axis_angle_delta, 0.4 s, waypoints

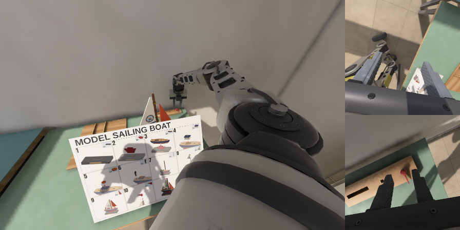R 454 -653 894, 15 -18 -97, -77 -63 0, 33. L 340 272 1173, 0 0 -100, 84 -55 0, 69. Base. Head -55 39. Camera 89 -70 1351, 44 -64 -63, -82 -57 0

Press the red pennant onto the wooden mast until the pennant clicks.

right position: 0.0 0.0 -0.2; rotation: -0.34 -0.82 -0.45 0.2
left position: 0.0 0.0 0.0; rotation: 0.00 1.00 0.07 0.2
base: 0.0 0.0 0.0
head: 0.1 0.0
